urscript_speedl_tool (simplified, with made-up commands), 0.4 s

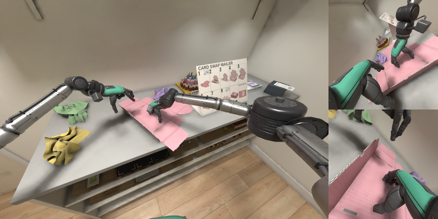R -47 471 471, 1 100 1, -66 -1 75, 76, tips 15 3 125, 21 93 125, 4 94 125, -12 94 122, -27 95 107. L -201 361 450, 14 98 16, -67 21 -71, 92, tips 15 6 124, 23 -99 126, 6 -101 125, -10 -40 66, -21 -39 60. Base. Head -6 33. Camera 488, 1 66 75, 100 -1 0

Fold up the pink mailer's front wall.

right: speedl(in_tool([-0.009, -0.011, -0.118, 0.00, 0.01, -0.13]), a=5)
right: rq_move(56)
right: set_thumb([-0.008, -0.021, -0.004])
right: set_index([0.000, 0.000, 0.000])
right: set_middle([0.003, 0.008, -0.001])
right: set_ring([0.000, 0.000, 0.000])
right: set_little([0.000, 0.000, 0.000])
left: speedl(in_tool([0.032, 0.001, 0.014, 0.01, 0.00, 0.00]), a=5)
left: rq_move(116)
left: set_thumb([0.000, -0.041, 0.001])
left: set_index([0.000, 0.033, 0.000])
left: set_middle([0.000, 0.038, 0.001])
left: set_ring([0.000, 0.000, 0.000])
left: set_little([0.000, 0.000, 0.000])
set_base([0.000, 0.000, 0.000])
set_head([0.00, 0.00])
